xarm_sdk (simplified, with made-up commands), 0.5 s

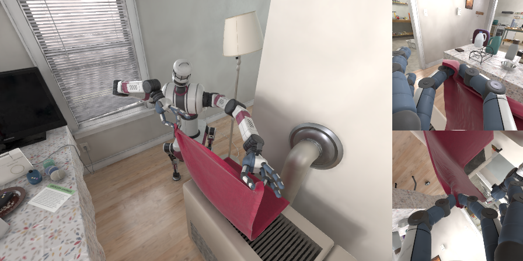R 705 84 1109, 42 59 -69, -33 81 48, 0, tips 0 -10 143, 23 78 145, 0 5 147, -23 78 145. L 1027 462 1094, 100 -5 1, -5 -100 0, 0, tips 0 9 144, 23 -77 145, 0 -4 148, -23 -78 145. Camera 1455 345 1615, -80 -16 -57, -18 98 -3
right.set_servo_cartesian([705.4, 84.5, 1109.1, 145.0, 32.3, -178.2])
right.set_gripper_position(0)
right.move_thumb(0.0, -9.8, 143.4)
right.move_index(23.0, 78.0, 145.3)
right.move_middle(0.0, 5.4, 147.5)
right.move_ring(-23.0, 78.0, 145.3)
left.set_servo_cartesian([1026.7, 462.4, 1093.9, -12.0, -89.2, -170.6])
left.set_gripper_position(0)
left.move_thumb(0.0, 8.7, 144.0)
left.move_index(23.0, -77.4, 145.0)
left.move_middle(0.0, -4.1, 147.5)
left.move_ring(-23.0, -78.1, 144.8)

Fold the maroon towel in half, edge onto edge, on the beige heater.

right.set_servo_cartesian([712.8, 76.8, 1100.1, 146.4, 31.4, -178.5])
right.move_thumb(0.0, 17.0, 127.3)
right.move_index(23.0, 77.9, 145.3)
right.move_middle(0.0, -38.4, 111.7)
left.set_servo_cartesian([1033.3, 456.9, 1084.5, -13.9, -89.1, -168.4])
left.move_thumb(0.0, -20.1, 126.1)
left.move_index(23.0, -77.5, 145.0)
left.move_middle(0.0, 40.0, 111.2)
left.move_ring(-23.0, -78.5, 144.9)
